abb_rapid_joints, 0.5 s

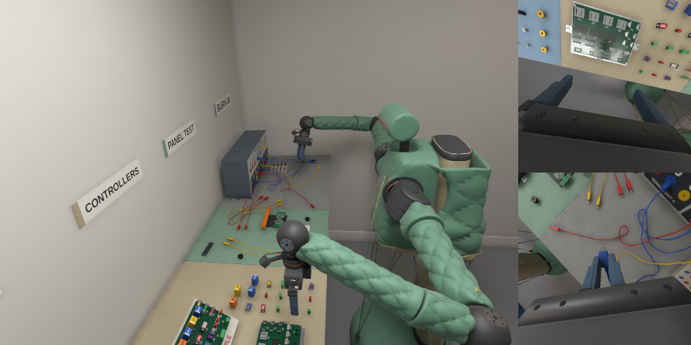R joints 75 94 -62 123 110 -78 -29, 562 -496 225, 22 36 -91, 86 -52 0, 15. L joints 116 102 -92 116 -85 113 -165, 456 699 256, 0 0 -100, 0 -100 0, 110. Torso joints 572. Base. Camera 342 1438 987, 23 -89 -40, -97 -20 -10
T_ROB_R: MoveAbsJ [74.7,94.0,-61.6,123.0,110.0,-78.5,-29.0], vmax, fine, tool0;
T_ROB_R: g_MoveTo 14.7;
T_ROB_L: MoveAbsJ [116.0,102.3,-92.3,115.8,-84.7,113.1,-165.2], vmax, fine, tool0;
T_ROB_L: g_MoveTo 110.0;
Set_torso [572.5];
Set_base [0.0,0.0,0.0];

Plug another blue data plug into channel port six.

T_ROB_R: MoveAbsJ [73.7,90.8,-59.8,113.4,101.2,-78.3,-13.4], vmax, fine, tool0;
T_ROB_R: g_MoveTo 0.0;
